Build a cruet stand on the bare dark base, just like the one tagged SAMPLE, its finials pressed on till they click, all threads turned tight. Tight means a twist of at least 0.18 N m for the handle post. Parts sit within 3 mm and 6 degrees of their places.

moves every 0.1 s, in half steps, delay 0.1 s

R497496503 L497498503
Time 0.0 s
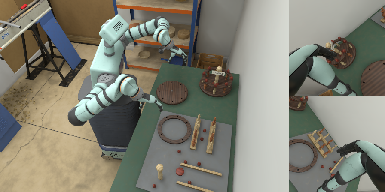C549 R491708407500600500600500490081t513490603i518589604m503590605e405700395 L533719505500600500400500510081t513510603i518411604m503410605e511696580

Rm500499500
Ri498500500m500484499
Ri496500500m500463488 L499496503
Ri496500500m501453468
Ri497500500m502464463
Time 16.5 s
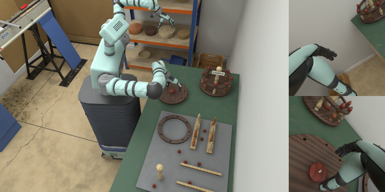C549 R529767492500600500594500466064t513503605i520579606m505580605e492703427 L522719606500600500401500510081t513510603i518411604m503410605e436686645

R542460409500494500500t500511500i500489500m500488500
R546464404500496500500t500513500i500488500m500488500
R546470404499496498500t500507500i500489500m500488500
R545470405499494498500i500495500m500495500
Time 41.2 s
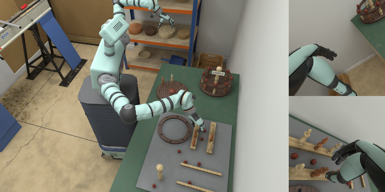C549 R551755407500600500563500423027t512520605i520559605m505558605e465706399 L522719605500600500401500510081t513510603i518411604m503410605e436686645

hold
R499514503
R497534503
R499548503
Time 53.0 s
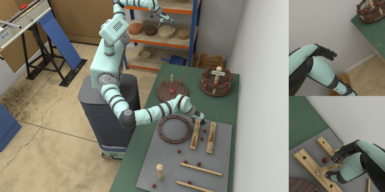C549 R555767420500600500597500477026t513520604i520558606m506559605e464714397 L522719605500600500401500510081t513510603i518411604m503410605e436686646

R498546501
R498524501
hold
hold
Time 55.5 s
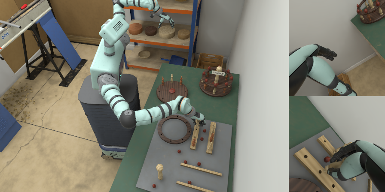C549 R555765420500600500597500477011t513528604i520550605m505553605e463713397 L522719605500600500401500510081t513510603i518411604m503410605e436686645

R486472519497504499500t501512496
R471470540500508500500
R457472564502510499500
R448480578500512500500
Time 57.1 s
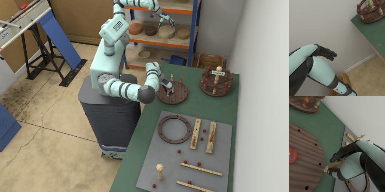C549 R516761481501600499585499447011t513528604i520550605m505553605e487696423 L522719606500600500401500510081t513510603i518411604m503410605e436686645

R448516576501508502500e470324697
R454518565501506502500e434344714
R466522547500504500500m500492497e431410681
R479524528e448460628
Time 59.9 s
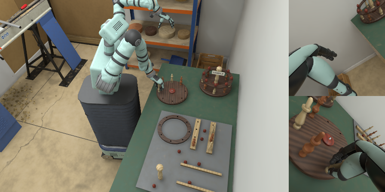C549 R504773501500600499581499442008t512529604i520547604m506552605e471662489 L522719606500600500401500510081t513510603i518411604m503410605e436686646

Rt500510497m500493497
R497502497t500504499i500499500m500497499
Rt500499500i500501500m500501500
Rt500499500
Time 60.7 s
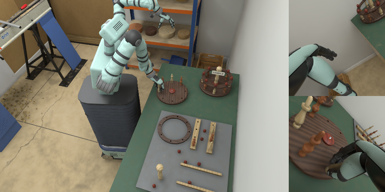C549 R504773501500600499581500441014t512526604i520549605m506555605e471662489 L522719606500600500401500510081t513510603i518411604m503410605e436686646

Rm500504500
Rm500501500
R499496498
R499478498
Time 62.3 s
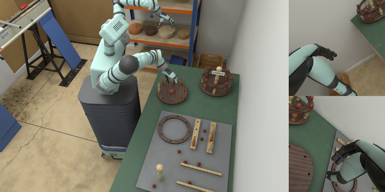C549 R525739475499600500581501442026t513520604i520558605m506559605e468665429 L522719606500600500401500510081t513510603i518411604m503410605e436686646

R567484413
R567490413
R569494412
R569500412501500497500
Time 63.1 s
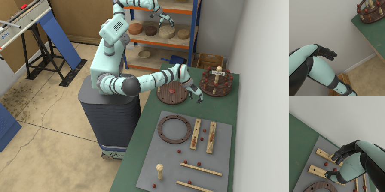C549 R556738437499600500581501442026t513520604i520558605m506559605e472681416 L522719606500600500401500510081t513510603i518411604m503410605e436686645

R565530418
R562538422
R558546426
R545548446
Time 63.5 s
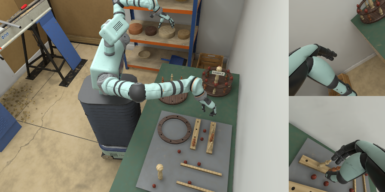C549 R569745422499600500581501442026t513520604i520558605m506559605e478689416 L522719606500600500401500510081t513510603i518411604m503410605e436686645

R527548467
R513532484
hold
hold
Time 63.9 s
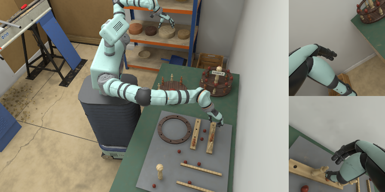C549 R577755413500600500581500442026t513520604i520558605m506559605e484698417 L523719605500600500401500510081t513510603i518411604m503410605e435686645

hold
hold
hold
R500498500
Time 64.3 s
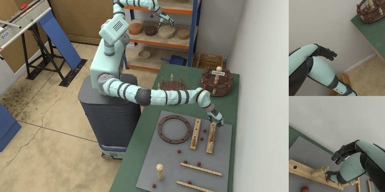C549 R577755413500600500581500442026t513520604i520558605m506559605e484698417 L522719606500600500401500510081t513510603i518411604m503410605e435686645

R500498500
R499498498
R497498499
hold
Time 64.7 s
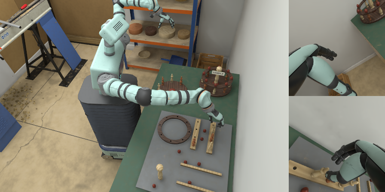C549 R577755413500600500581500442026t513520604i520558605m506559605e484698418 L522719606500600500401500510081t513510603i518411604m503410605e435686645

hold
R496518500e507504506
R496538500
R496552502
R498562501
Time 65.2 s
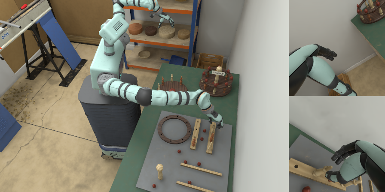C549 R577761413500600500581500442026t513520604i520558605m506559605e485700418 L522719606500600500401500510081t513510603i518411604m503410605e435685646

R497558499
R497546499
R498524501500500500500
hold
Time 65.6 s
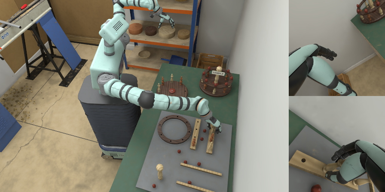C549 R577773413500600500581500442026t513520604i520558605m506559605e487705418 L523719605500600500401500510081t513510603i518411604m503410605e435685646

hold
R496496500t500502500i500499500m500498500
Rt500504500i500497500m500496500
hold
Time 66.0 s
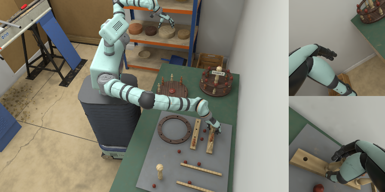C549 R577773413500600500581500442024t513521604i520558605m506558605e487705418 L522719606500600500401500510081t513510603i518411604m503410605e435685646

Rt500504500i500497500m500496500
Rt500503500i500497500m500496500
Rt500503500i500497500m500496500
Rt500503500i500497500
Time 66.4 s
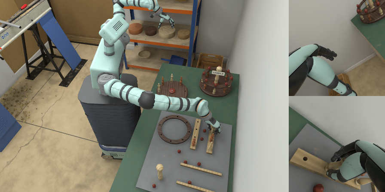C549 R577773413500600500581500442016t513525604i520554605m506553605e487705418 L522719606500600500401500510081t513510603i518411604m503410605e435685646

Ri500497500m499500500
Ri500501500m500499499
Rt500506498i499499500m500497499
Rt500508497i499498499m500496498
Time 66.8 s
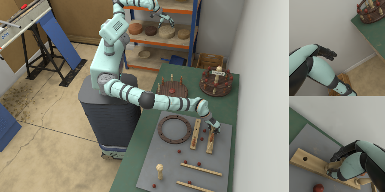C549 R577773413500600500581500442014t513526605i520553605m505552605e487705418 L522719606500600500401500510081t513510603i518411604m503410605e435685646

R498492501
R498484501t500508498i500496499m499495499
R497476499m500495499
R496472500
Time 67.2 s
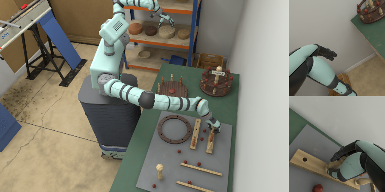C549 R577772413500600500581500442012t513528604i520553605m505552605e486704418 L522719606500600500401500510081t513510603i518411604m503410605e435685646

R496470500t500508498i499496499m500494498
R497468499t500509497i499495499
R497478499t500510497
hold
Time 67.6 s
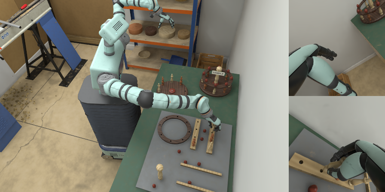C549 R577765413500600500581500442011t513528604i520552605m505551605e485702417 L522719606500600500401500510081t513510603i518411604m503410605e435685646

hold
R496484510500498500500t500511496m500494497
R490470524500496500500m500493497
R480468550500492500500i499495498e492470506
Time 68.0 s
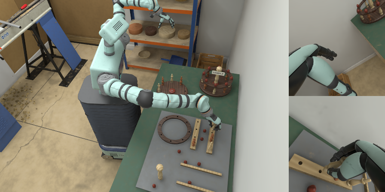C549 R577764414500600500582500442011t513528604i520552605m505551605e485701417 L522719605500600500401500510081t513510603i518411604m503410605e435685646

R472472577500488500500e491462508
R468480594500486500500t501512496
R466488604500486500500
R464496604501484502500
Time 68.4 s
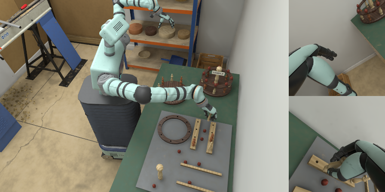C549 R571759432501600499587499450011t513528604i520551605m506551605e482692419 L522719606500600500401500510081t513510603i518411604m503410605e435686645

R464500604501484502500
R463502607501486502500
R465502606500486500500e515480535
R464502604502484499500e517480541
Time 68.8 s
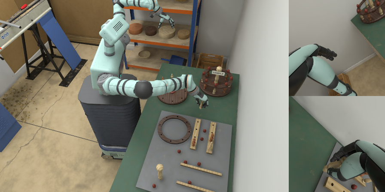C549 R563759455500600499592499460011t513528604i520552605m506551605e484688425 L522719606500600500401500510081t513510603i518411604m503410605e436686645

R464502604503484501500
R464504604501484502500
R463508602501486502500
R464514600500488500500
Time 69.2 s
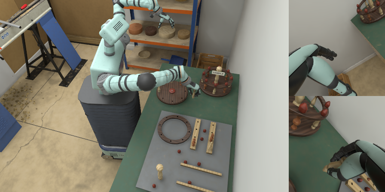C549 R555761478500600499596500471011t513528604i520552605m506551605e488685435 L522719606500600500401500510081t513510603i518411604m503410605e436686645

R467520592502490499500
R475530569
R484534544
R491520519
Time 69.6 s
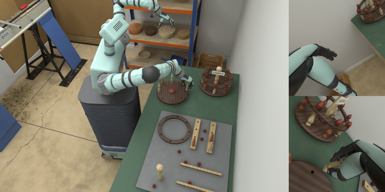C549 R549766495500600499597500476011t513528604i520552605m506551605e492685444 L522719606500600500401500510081t513510603i518411604m503410605e436686645

R495506504
hold
hold
hold
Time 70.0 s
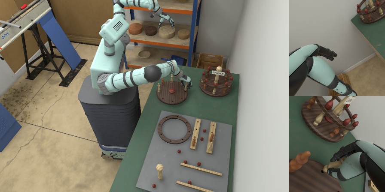C549 R548769498500600500597500476011t513528604i520552605m506551605e494687446 L522719606500600500401500510081t513510603i518411604m503410605e436686645

hold
R498496496
hold
R497496497
hold
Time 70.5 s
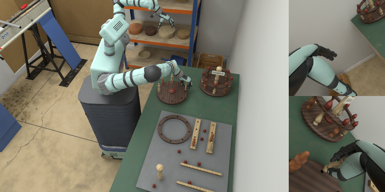C549 R548769497500600500597500476011t513528604i520552605m506551605e494687446 L522719606500600500401500510081t513510603i518411604m503410605e436686645

hold
R497502497
R497506497
R497508497
R497508499
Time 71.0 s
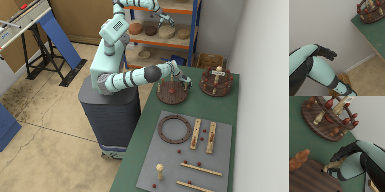C549 R548770497500600500597500476011t513528604i520552605m506551605e494688446 L522719606500600500401500510081t513510603i518411604m503410605e436686645

R497508499
R497508499
R496508500
R496508500
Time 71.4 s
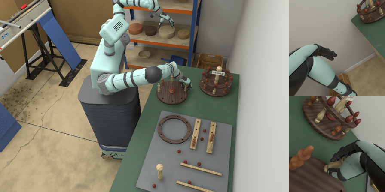C549 R548772497500600500597500476011t513528604i520552605m506551605e495689446 L522719606500600500401500510081t513510603i518411604m503410605e436686645

R497504499
hold
hold
Rt500506498i500498499m499496498
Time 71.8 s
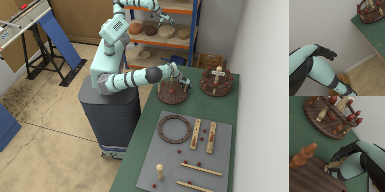C549 R548773497500600500597500476011t513528604i520551605m506551605e495690446 L522719606500600500401500510081t513510603i518411604m503410605e436686645

Rt500499500i500499500m500499500
Ri500501500m500501500
Rt500499500i500502500m501502500
Rt500499500i500503500m500503500
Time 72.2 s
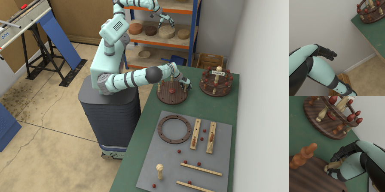C549 R548773497500600500597500476014t513526604i520552605m506552605e495690446 L522719606500600500401500510081t513510603i518411604m503410605e436686645

Rt500498500i500503500m500503500
R497498497t500495500i500505500m500506500
Ri500503500m500505500
Ri500502500
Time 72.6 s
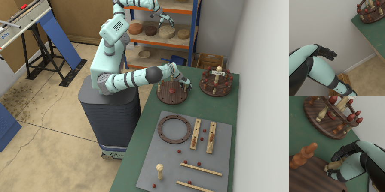C549 R548774497500600500597500476021t513523604i520557605m506556605e495690446 L522719606500600500401500510081t513510603i518411604m503410605e436686645

hold
R497486499i500501500
R497464499
R497444499
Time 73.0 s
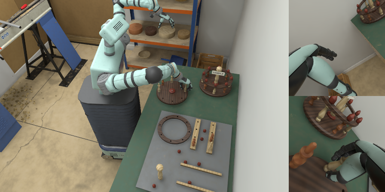C549 R548773497500600500597500476025t513521604i520558605m506559605e495689446 L522719606500600500401500510081t513510603i518411604m503410605e436686645

R497428499t500499500e477458497
R498424486500502500500
R497428462500508500500
R496444434498516501500
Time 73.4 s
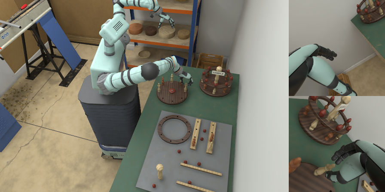C549 R548759496500600500597500476026t513520604i520558605m506559605e490681444 L522719606500600500401500510081t513510603i518411604m503410605e436686645

R497462410498520501500
R498476397500520500500
R495484391500520500500
R495490389498520501500
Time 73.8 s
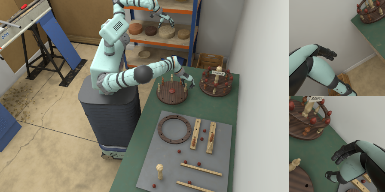C549 R548750476500600500592500462026t513520604i520558605m506559605e480677429 L522719606500600500401500510081t513510603i518411604m503410605e436686645

R496494393498520501500
R496494393500522500500
R495494391500522500500
R495496391498520501500
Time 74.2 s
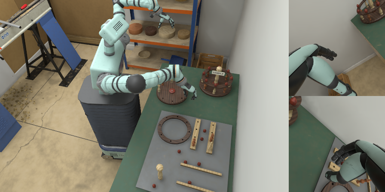C549 R547749452500600500585500447026t513520604i520558605m506559605e472680417 L522719606500600500401500510081t513510603i518411604m503410605e436686645

R496496393498520501500e468510466
R496494393500522500500
R496494393499522498500
R496496393497520499500e477530466
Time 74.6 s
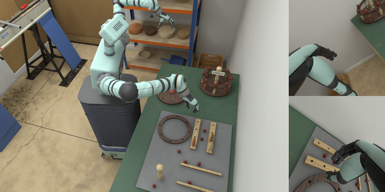C549 R547748431500600501577501436026t513520604i520558605m506559605e466682411 L522719606500600500401500510081t513510603i518411604m503410605e436686645

R496500393498520501500
R495506396498518501500
R496510398499514498500
R497518415499510498500
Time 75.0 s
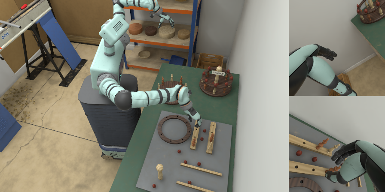C549 R547749405499600500566500425026t513520604i520558605m506559605e460689403 L522719605500600500401500510081t513510603i518411604m503410605e436686645

R497528441
R496526465
hold
hold
